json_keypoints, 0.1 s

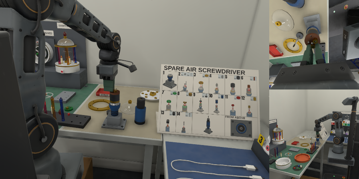R 375 -178 176, 0 0 -100, -99 15 0, 11. Base. Camera -341 -247 447, 93 -5 -36, -4 -100 5
{"arm": {"points": [375.5, -178.1, 295.9, 390.5, -180.4, 175.9, 359.9, -175.8, 175.9]}, "base": [0.0, 0.0, 0.000]}

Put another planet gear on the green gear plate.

{"arm": {"points": [377.0, -175.8, 309.8, 386.8, -177.3, 189.8, 366.8, -174.3, 189.9]}, "base": [-0.1, 0.0, 0.000]}
